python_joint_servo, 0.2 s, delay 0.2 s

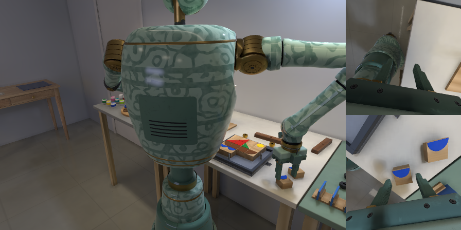R joints 40 96 -124 132 18 -44 -112, 45 -407 52, 0 -1 -100, 44 -90 1, 58. L joints 57 37 -98 123 79 -99 -5, 273 125 86, 1 1 -100, 81 -58 1, 49. Torso joints 450. Base. Camera -774 -186 628, 89 25 -38, 25 -97 -4
right.servo_j([0.697, 1.668, -2.156, 2.298, 0.309, -0.769, -1.963])
right.gripper.move(0.058)
left.servo_j([0.990, 0.649, -1.705, 2.143, 1.384, -1.734, -0.080])
left.gripper.move(0.049)
torso.move(0.450)
base.move(0.000, 0.000, 0.000)

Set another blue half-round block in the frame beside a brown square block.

right.servo_j([0.693, 1.631, -2.164, 2.266, 0.287, -0.766, -1.928])
left.servo_j([0.990, 0.648, -1.705, 2.142, 1.385, -1.735, -0.080])
